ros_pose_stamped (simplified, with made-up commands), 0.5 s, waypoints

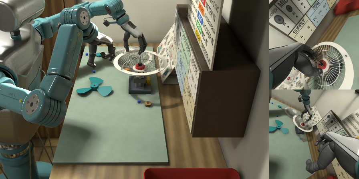R 468 -164 1145, 0 0 -100, 71 71 0, 40, tips 15 9 115, 15 84 117, 6 44 74. L 582 202 1019, 0 0 -100, -94 35 0, 47, tips 15 -16 125, 24 -78 126, 7 -78 126. Base. Camera 572 -1144 1671, 1 84 -54, 100 -1 1
right_pose: {position: {x: 0.4680, y: -0.1639, z: 1.1446}, orientation: {x: 0.384, y: 0.923, z: 0.001, w: 0.001}}
right_gripper: {position: 0.0398}
right_thumb: {thumb_x: 0.0153, thumb_y: 0.0092, thumb_z: 0.1152}
right_index: {index_x: 0.0148, index_y: 0.0845, index_z: 0.1167}
right_middle: {middle_x: 0.0060, middle_y: 0.0436, middle_z: 0.0744}
left_pose: {position: {x: 0.5825, y: 0.2023, z: 1.0188}, orientation: {x: -0.570, y: 0.822, z: -0.001, w: 0.002}}
left_gripper: {position: 0.0475}
left_thumb: {thumb_x: 0.0153, thumb_y: -0.0156, thumb_z: 0.1247}
left_index: {index_x: 0.0240, index_y: -0.0781, index_z: 0.1259}
left_middle: {middle_x: 0.0065, middle_y: -0.0780, middle_z: 0.1257}
base: {forward: 0.0000, left: 0.0000, turn_left: 0.000}

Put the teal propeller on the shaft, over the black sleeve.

right_pose: {position: {x: 0.4682, y: -0.1638, z: 1.1446}, orientation: {x: 0.384, y: 0.923, z: 0.001, w: 0.001}}
right_gripper: {position: 0.0393}
right_thumb: {thumb_x: 0.0151, thumb_y: 0.0093, thumb_z: 0.1152}
right_middle: {middle_x: 0.0060, middle_y: 0.0436, middle_z: 0.0743}
left_pose: {position: {x: 0.4921, y: 0.1925, z: 1.0185}, orientation: {x: -0.305, y: 0.952, z: 0.002, w: 0.001}}
left_gripper: {position: 0.0500}
left_thumb: {thumb_x: 0.0154, thumb_y: -0.0139, thumb_z: 0.1247}
left_index: {index_x: 0.0240, index_y: -0.0790, index_z: 0.1258}
left_middle: {middle_x: 0.0065, middle_y: -0.0790, middle_z: 0.1256}
base: {forward: 0.0000, left: -0.0001, turn_left: 0.000}
